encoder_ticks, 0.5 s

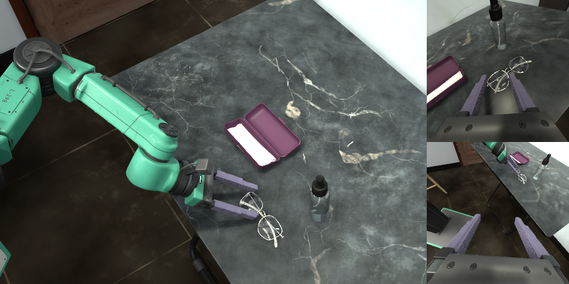R joints 58 35 -39 93 105 -91 128, 485 -38 129, -16 75 -64, 98 22 2, 80. L joints 76 94 -90 117 -145 42 59, 498 376 26, 77 20 -61, 18 -98 -10, 50. Torso joints 607. Camera 705 -246 1064, -24 57 -78, 96 25 -12
2705,2450,1606,3109,3243,1015,3499,80,2909,3113,1020,3384,402,2529,2719,50,607

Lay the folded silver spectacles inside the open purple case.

2705,2450,1606,3110,3243,1016,3499,80,2942,3173,1093,3388,579,2553,2557,47,607
